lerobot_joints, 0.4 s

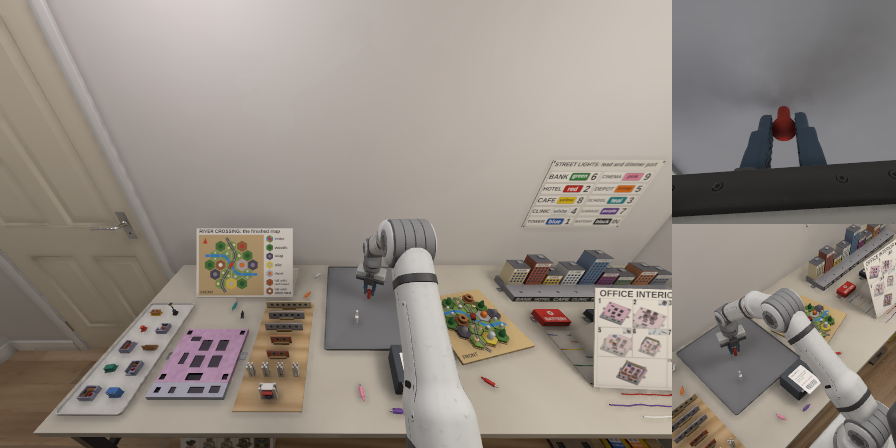R joints -1 50 83 0 47 21, 689 13 59, 0 0 -100, -34 -94 0, 20. Torso joints 493. Base. Camera 16 151 770, 87 0 -50, 0 -100 0
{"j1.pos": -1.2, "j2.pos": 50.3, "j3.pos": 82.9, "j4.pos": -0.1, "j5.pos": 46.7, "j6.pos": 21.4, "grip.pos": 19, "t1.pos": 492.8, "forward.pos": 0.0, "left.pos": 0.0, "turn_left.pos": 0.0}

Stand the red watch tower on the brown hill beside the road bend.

{"j1.pos": 4.5, "j2.pos": 45.6, "j3.pos": 82.1, "j4.pos": -0.1, "j5.pos": 52.3, "j6.pos": 15.4, "grip.pos": 0, "t1.pos": 492.7, "forward.pos": 0.0, "left.pos": 0.0, "turn_left.pos": 0.0}
